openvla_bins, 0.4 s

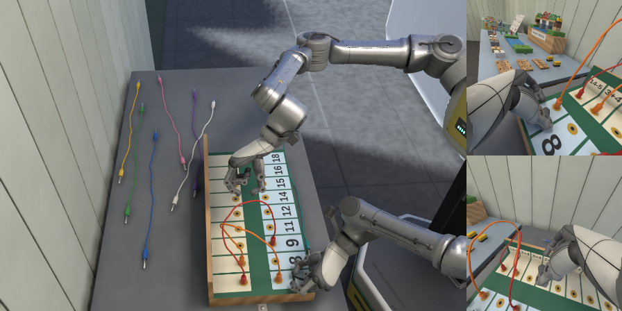R 32 99 1100, 0 96 28, -100 2 -6, 10, tips 17 32 122, 18 70 124, 7 47 80, -11 44 72. L 151 312 1095, -70 41 59, 18 -69 70, 7, tips 17 -35 121, 19 -69 123, 7 -48 69, -11 -46 61. Base. Camera 1056, 0 -71 -71

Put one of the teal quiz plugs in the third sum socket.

138 86 93 173 121 131 25 128 128 128 128 128 128 128 128 128 128 128 128 188 127 100 113 149 124 26 128 128 129 127 127 129 128 128 133 128 128 132 128 128 128
